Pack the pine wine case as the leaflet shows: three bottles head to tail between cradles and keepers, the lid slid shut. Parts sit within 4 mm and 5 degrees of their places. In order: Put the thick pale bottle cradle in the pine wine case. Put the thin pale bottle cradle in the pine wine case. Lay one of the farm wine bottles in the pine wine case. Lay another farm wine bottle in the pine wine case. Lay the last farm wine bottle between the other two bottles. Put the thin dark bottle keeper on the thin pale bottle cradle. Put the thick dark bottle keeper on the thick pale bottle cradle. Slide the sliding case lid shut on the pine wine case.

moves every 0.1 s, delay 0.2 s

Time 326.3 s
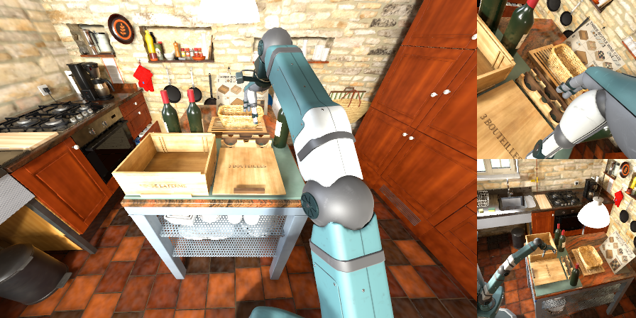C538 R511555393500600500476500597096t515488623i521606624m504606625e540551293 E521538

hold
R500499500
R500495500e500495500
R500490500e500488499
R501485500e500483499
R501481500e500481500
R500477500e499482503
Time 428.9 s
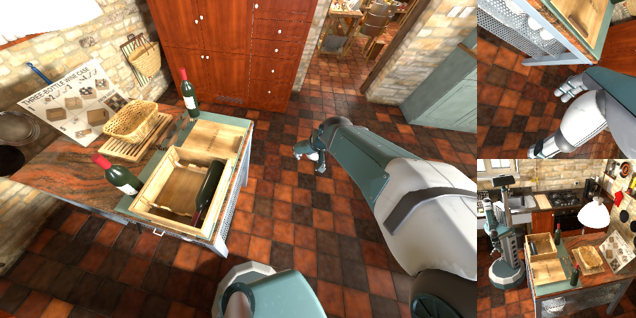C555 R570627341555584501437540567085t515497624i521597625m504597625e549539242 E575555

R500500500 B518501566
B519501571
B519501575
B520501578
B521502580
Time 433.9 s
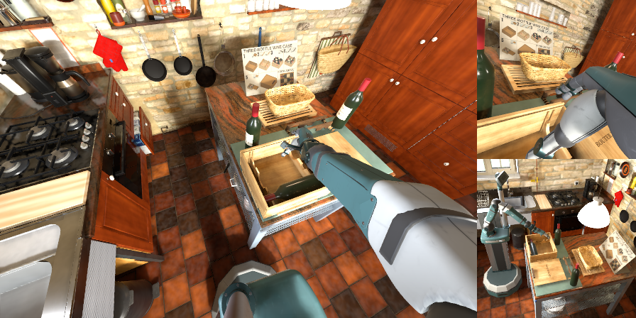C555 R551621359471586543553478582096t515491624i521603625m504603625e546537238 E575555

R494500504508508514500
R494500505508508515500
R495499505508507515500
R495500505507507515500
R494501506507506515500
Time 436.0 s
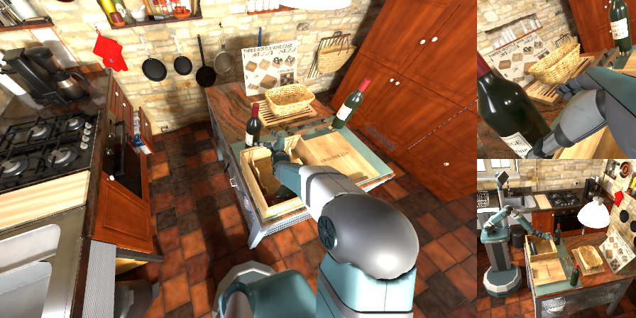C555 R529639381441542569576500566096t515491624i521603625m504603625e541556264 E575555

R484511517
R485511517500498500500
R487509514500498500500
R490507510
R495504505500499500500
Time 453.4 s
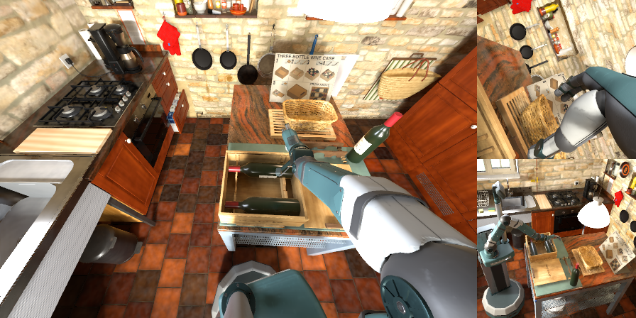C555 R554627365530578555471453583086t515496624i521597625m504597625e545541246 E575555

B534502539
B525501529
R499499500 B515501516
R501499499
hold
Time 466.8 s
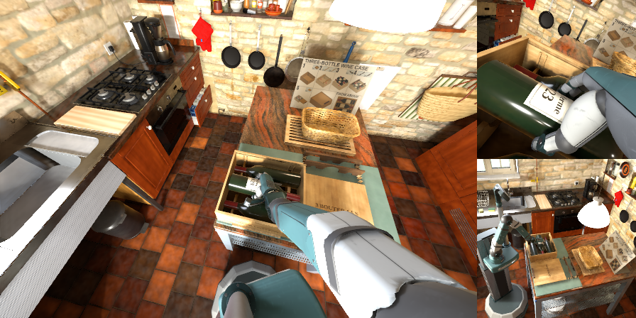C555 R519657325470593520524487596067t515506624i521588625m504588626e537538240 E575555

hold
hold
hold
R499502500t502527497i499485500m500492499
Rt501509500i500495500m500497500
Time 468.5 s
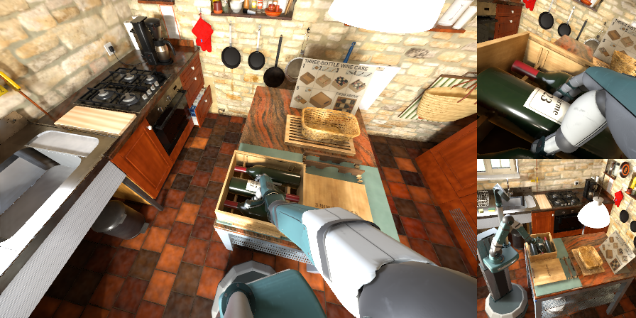C555 R520659325470593521524486596069t514503625i521588626m504587625e537539242 E575555

R500486499t501500500i500502500m500499500
R500480499t501501500i500499500m500502500
R500473499t500499500i500501500m500505500
R500466499
R500461499t500499500
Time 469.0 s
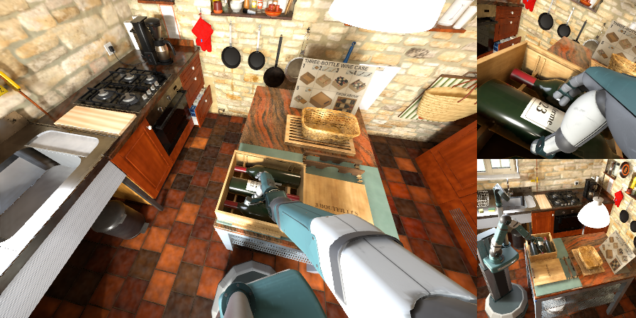C555 R519649325470593520524487596071t515503624i521590626m504588625e538535233 E575555

R500459499
R500461500
R500467500
R500475500
R500484500
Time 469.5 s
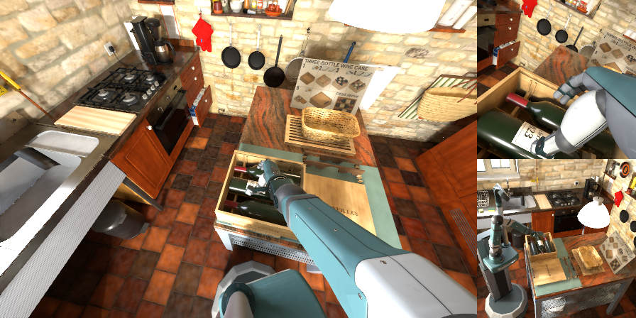C555 R520629325470593520525487596074t515502624i521591626m504591625e540530217 E575555

R500492500
hold
hold
hold
B500500497
B500500490
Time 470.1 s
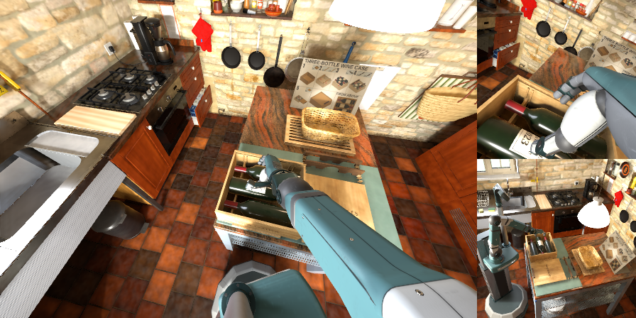C555 R520624325470593520524487596074t515502624i521591626m504591625e541529214 E575555

B500500479
B500500467
B500500456
R501499500 B500500448
B501500440
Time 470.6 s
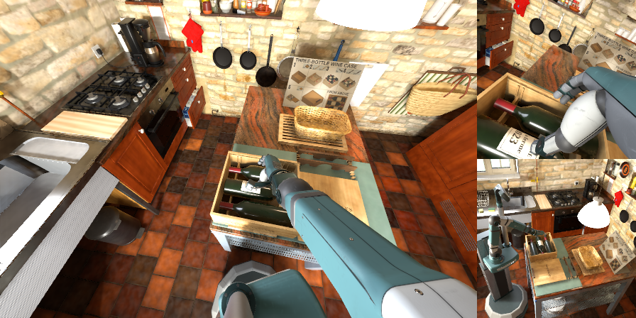C555 R520624325470593520524487596074t515502624i521591626m504591625e541529214 E575555

R501500500 B501500434
B501500427
B500500424
B500500423
B501500423
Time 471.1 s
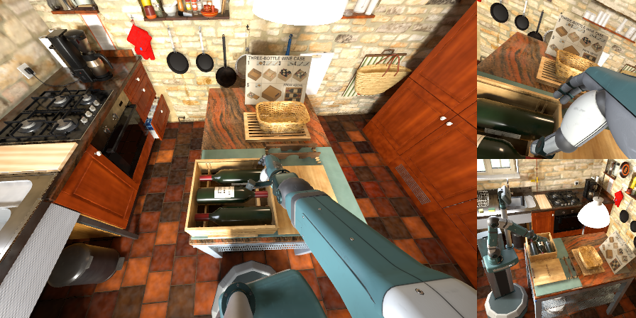C555 R520624325470593520525487596074t515502624i521591626m504591625e541529214 E575555

B501500424
B501500426
B501500432
B501501439
B501501447
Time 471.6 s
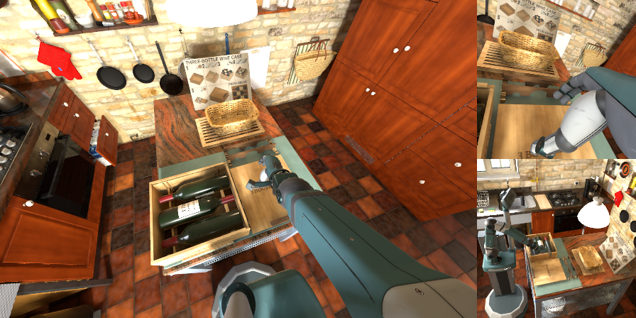C555 R520624325470593520525487596074t515502624i521591626m504591625e541529214 E575555

B501501455
B501501464
R500500500 B501501475
R499500500 B501501486
B502501498
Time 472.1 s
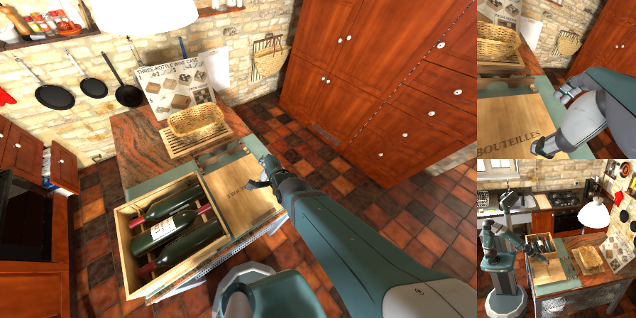C555 R520624325470593520525487596074t515502624i521591626m504591625e541529214 E575555

B508501511
B518501525
R501500500 B528501533
B536501539
B542502549
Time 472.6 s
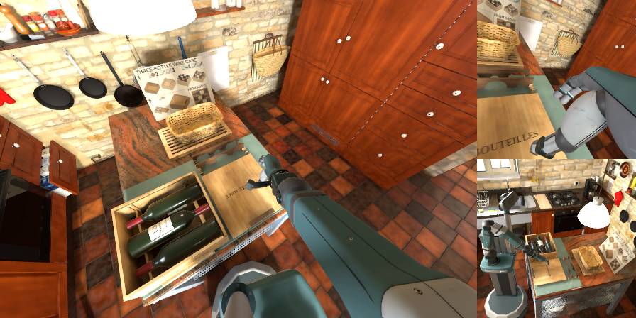C555 R520624325470593520524487596074t515502624i521591626m504591625e543529215 E575555

R499500500 B547502558
B551502563
B553503567
B552503568
B550502564
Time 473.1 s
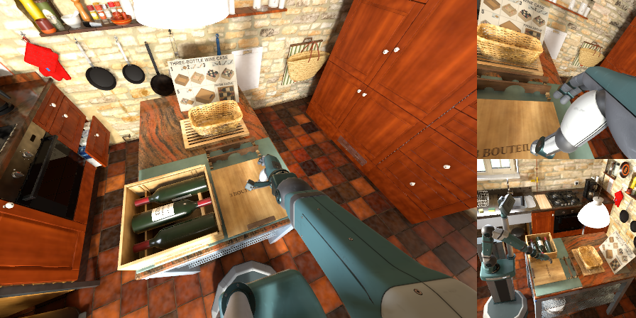C555 R519624325470593520524487596074t515502624i521591626m504591625e543529216 E575555

B546502559
B540501554
B533501544
B525500533
B515500519
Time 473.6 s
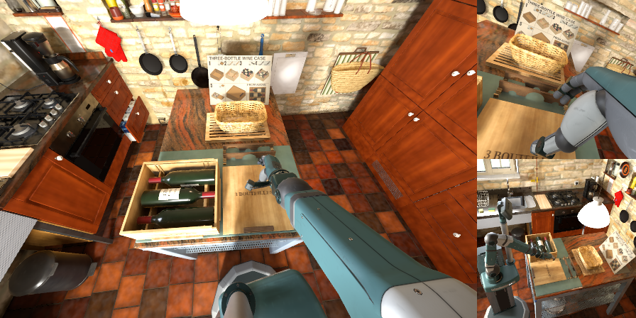C555 R519624325470593520524487596074t515502624i521591626m504591625e541529215 E575555

R500499500 B506500508
R500499499
hold
hold
hold
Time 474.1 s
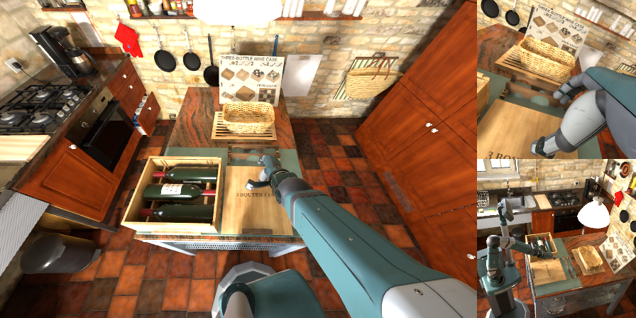C555 R520624325470593520524487596074t515502624i521591626m504591625e541529214 E575555

hold
hold
R500500500
hold
hold
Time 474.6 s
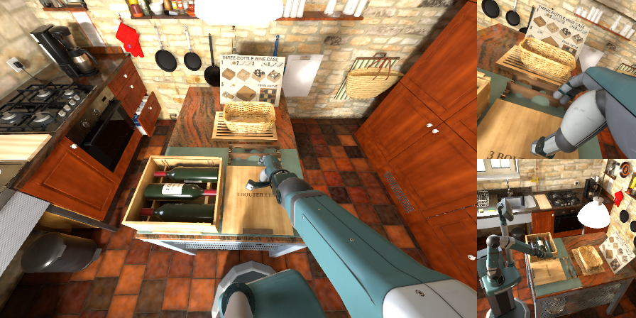C555 R519624325470593520524487596074t515502624i521591626m504591625e541529214 E575555

R501502507500499499500t500512500i500489500m500488500
R503504516500499497500
R505507527501498496500t500511500i500490500m500488500
R506509537501496494500t500510500i500489500m500488500
R507511545501495493500t500509500i500488500m500488500
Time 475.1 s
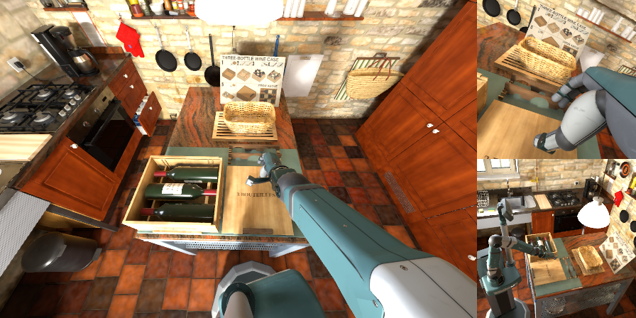C555 R521626331473594520522486597052t515513625i521581626m504580625e540531221 E575555

R508512549501495492500t500509500i500487500m500488500
R509513550501495492500t500510500m500495500
R510513550501495492500t500510500i500494500m500495500
R509516547501495492500t500502499i500496499m500498499
R508520542501495493500t501507498i500491498m500494499
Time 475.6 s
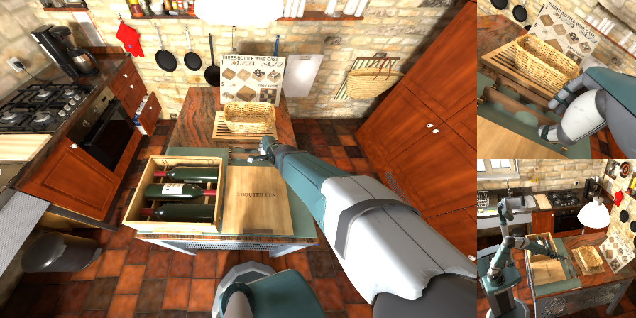C555 R525633358485597518510483598025t515526625i521566626m505567626e539541245 E575555

R507526534499496494500t500502499i500497499m500499499
R505531526497497496500t501510498i500495499m500498499
R503534517496498497500t501514496i500493498m500497499
R502533510496499498500t500499501i500501501m500501501
R501527504497500499500t500502500i500499500m500498500
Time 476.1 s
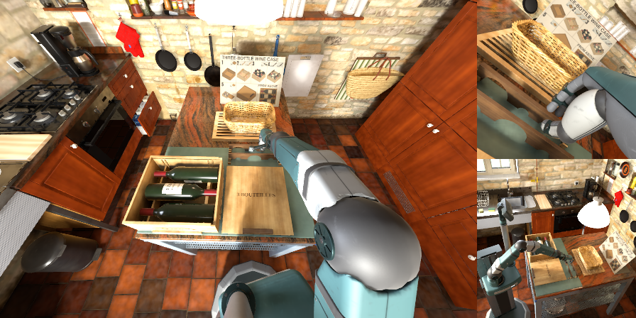C555 R528648375494599512501488599009t516536622i521558624m505562624e539555263 E575555

R501519501498500500500t499491503i500507502m500501501
R500510500
hold
R500500499
hold
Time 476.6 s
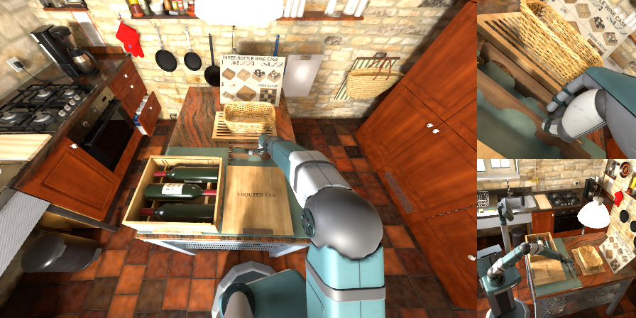C555 R528657376494599509501491600016t515531624i521562625m505562625e538561268 E575555

R501501500
R501506500
R501511500
R501512500
R501511500
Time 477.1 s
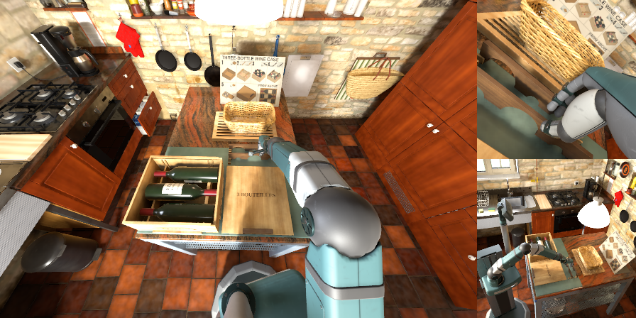C555 R528660376495599509501491600017t515531624i521563625m505562625e539562269 E575555

R501510500
R500509500
R500505500
hold
R500500499
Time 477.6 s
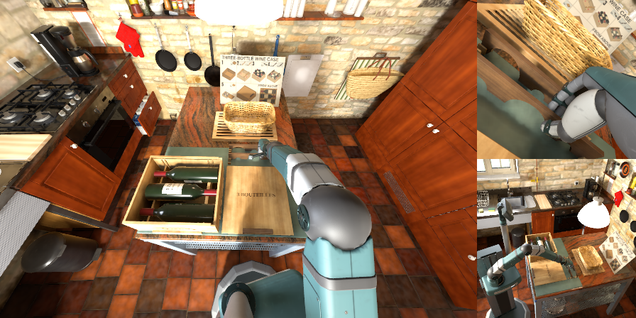C555 R528665376495599509501491600017t515531624i521563625m505562625e539564270 E575555

hold
Rt500505500i500495500m500496500
hold
Rt500505500i500494500m500495500
Rt500505500i500494500m500495500
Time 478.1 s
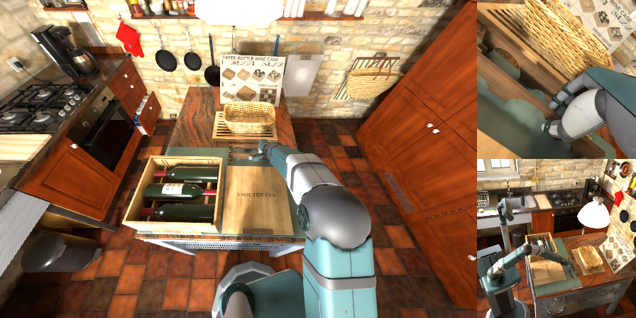C555 R528665376495599509501491600011t515534624i521560626m505560625e539564271 E575555

Rt500504500i500494500m500495500
Rt500499500i500498500m500495500
Rt500507498i500495498m500499499
Rt501515495i499491496m500497498
Rt502522491i499488494m500496496
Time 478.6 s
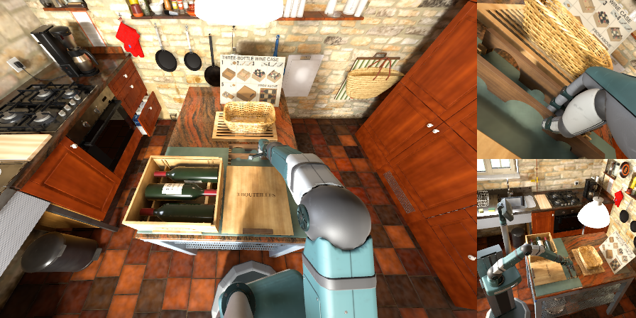C555 R528665376495599509501491600005t515535625i521555626m505555626e539564271 E575555

Rt502520492m500495497
Rt502520492i499486494m500494497
Rm500493497
hold
hold
hold
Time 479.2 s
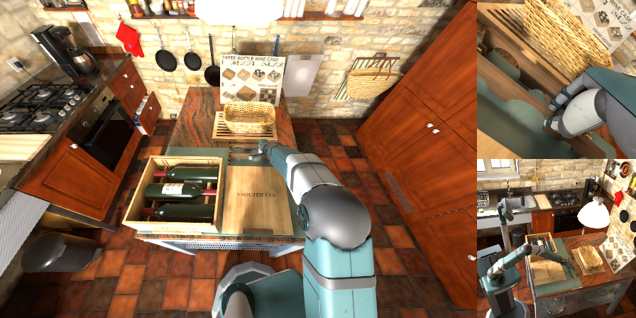C555 R528665376495599509501491600003t515538624i521555625m504556625e539564271 E575555

hold
R500498500
R500493500
R500486500
R500479499
R500472499
R500462499
R500456496
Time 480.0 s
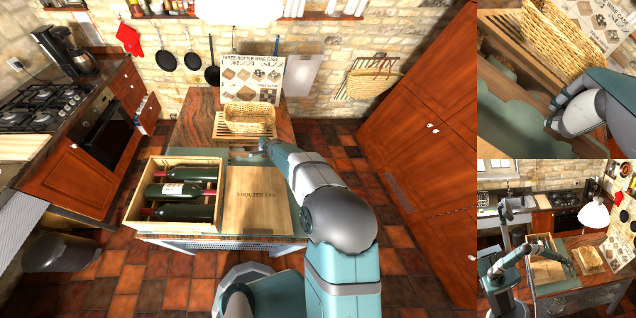C555 R528658376495599509501491600003t515538624i521555625m504556625e539560267 E575555

R497456486
R493461474501500501500
R489471462501500502500
R487480454501500502500
R487485451501499502500
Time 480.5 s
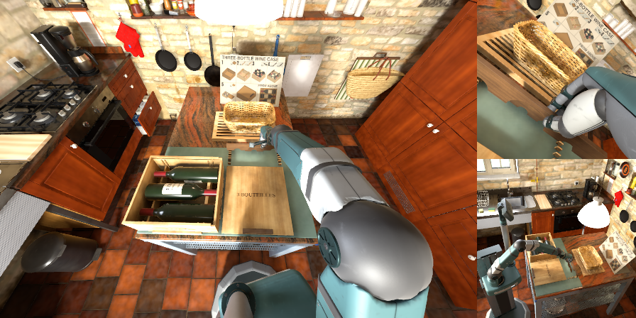C555 R526636368493599511501490599003t515538624i521555625m504556625e539546252 E575555

R486487449501499502500
R486487448501499503500
R486487449501499503500
R485487450501498503500
R486488450501498502500
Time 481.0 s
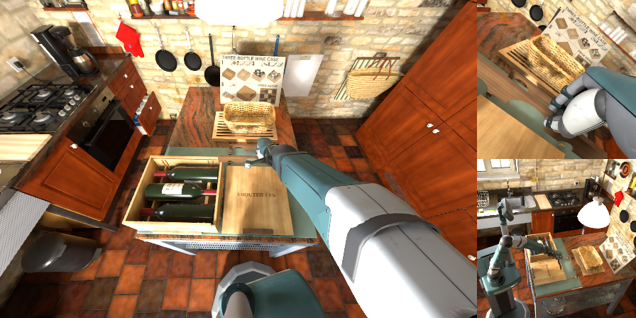C555 R520628341489598514500486599003t515538624i521555625m504556625e539533228 E575555

R486489453500497502500
R487489458500498502500
R490492469500498502500
R493495480
R496498491
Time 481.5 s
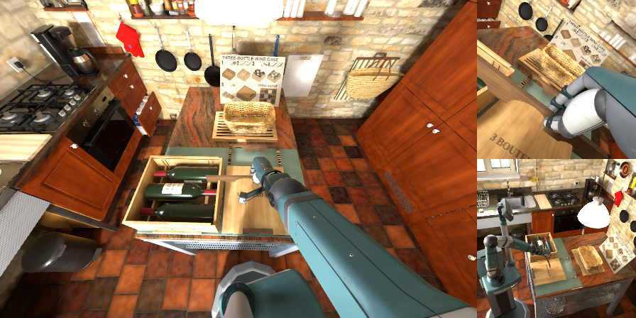C555 R513621316484597516497483599003t515538624i521555625m504556625e541528205 E575555

hold
R498500499
R499500499
R500500499500500500500t503518493
R500500500i499489496
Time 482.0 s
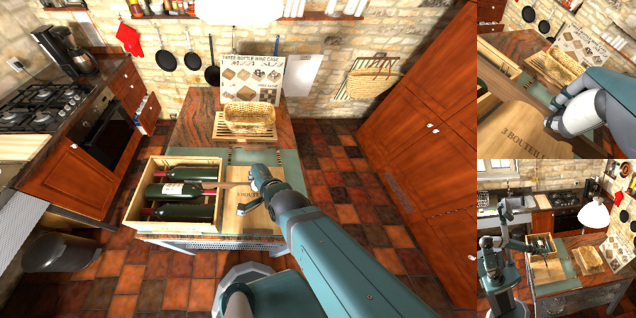C555 R512620312483597515496484599003t515538624i521555625m504556625e542528202 E575555

hold
hold
hold
hold
hold
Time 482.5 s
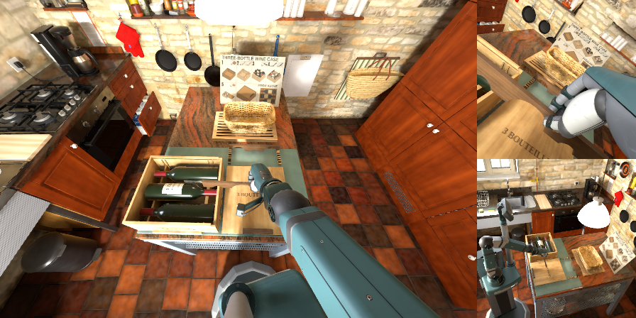C555 R512620312483597515496484599003t516538624i520556626m504555625e542528203 E575555

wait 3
B498500499
B493500497
B486500495
B478500492
B470500489
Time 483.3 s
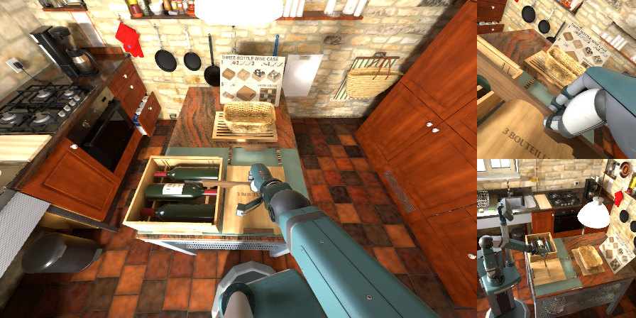C555 R512621312483597515496484599003t515538624i520556626m504555625e541528202 E575555

B464500487
B457501485
B451501482
B446501481
B442501480
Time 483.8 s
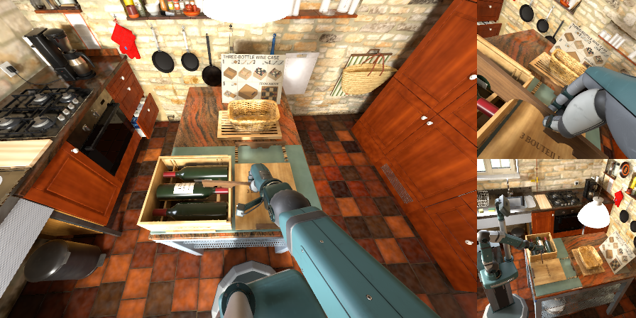C555 R512620312483597515496484599003t516538624i520556626m504555625e542528203 E575555

B438501478
B434501476
B432502475
B431502475
B430502476
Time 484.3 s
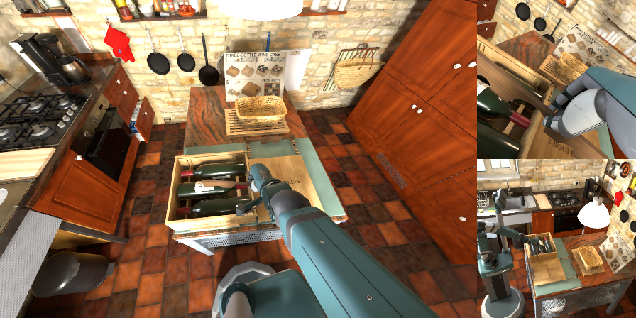C555 R512620312483597515496484599003t516538624i520556626m504555625e542528203 E575555

B429502476
B431502476
B433501477
B435501478
B439501478
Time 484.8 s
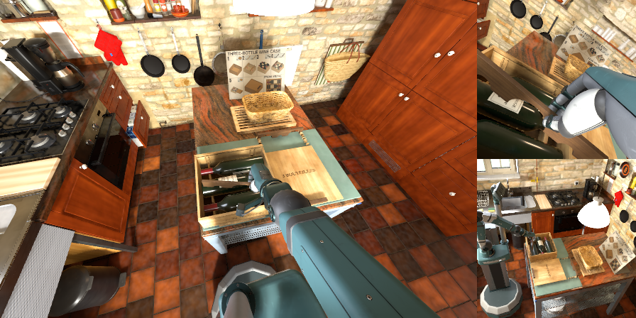C555 R512620312483597515496484599003t516538624i520556626m504555625e542528203 E575555

B443501479
B448501481
B453501483
B459501486
B466501488
